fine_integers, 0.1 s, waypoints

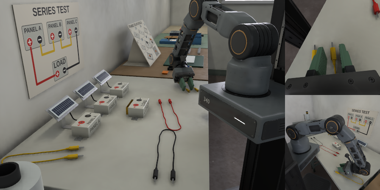R 77 -358 24, 12 85 -51, 99 -14 0, 30. Base. Camera 677 650 427, -32 -88 -36, -94 35 -1
7655,-35809,2422,-17209,-14991,-9771,2984,0,0,0

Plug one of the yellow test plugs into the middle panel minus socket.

7651,-35812,1815,-17217,-14999,-9764,2984,0,0,0
